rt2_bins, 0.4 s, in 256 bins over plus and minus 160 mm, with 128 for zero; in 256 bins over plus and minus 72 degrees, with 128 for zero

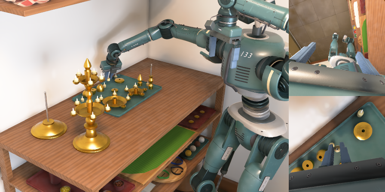R 413 -709 67, 3 -42 -91, -100 -7 0, 17. L 316 156 468, 0 0 -100, 0 -100 0, 110. Base. Camera 1093 1114 921, -40 -80 -45, -90 44 2

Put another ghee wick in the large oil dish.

0 135 199 140 128 129 150 220 128 128 128 128 128 128 0 128 128 128
